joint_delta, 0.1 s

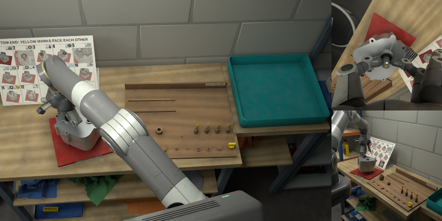R joints -38 57 -11 56 -13 80 -26, 670 388 182, 0 0 -100, 86 51 0, 19, tips 0 -22 157, 30 121 160, 0 20 160, -30 121 160. Torso joints 865. Base. Camera -160 240 1441, 52 -15 -84, -21 -98 4

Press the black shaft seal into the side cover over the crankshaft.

R500504500498501499501499t500501501i500504497m500500501r500504496
